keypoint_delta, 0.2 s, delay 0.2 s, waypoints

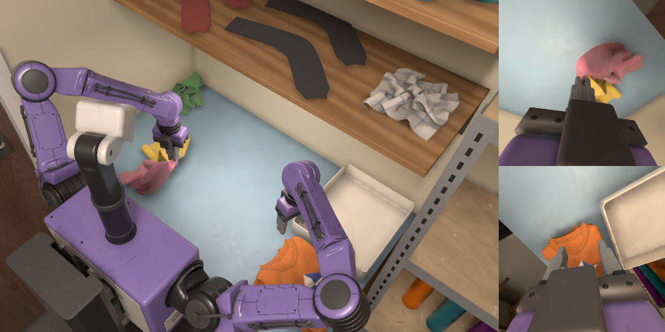R 161 1017 652, 0 100 0, 84 0 54, 60. L -200 1020 898, 0 100 0, -96 0 29, 4. Base. Camera 1189, 3 76 65, 100 -4 0

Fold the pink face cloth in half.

R500500501500499499500499499 L545443440512500501505499511 B500500500
